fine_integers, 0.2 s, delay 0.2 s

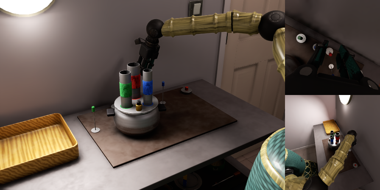R 930 -228 177, 37 1 -93, 0 -100 -1, 35. Base. Camera -68 653 702, 67 -59 -45, -66 -75 -2
93040,-22790,17706,-30806,-44,-5857,3531,0,0,0

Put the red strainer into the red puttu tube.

93081,-22894,16922,-30809,-58,-5914,3531,4,0,2
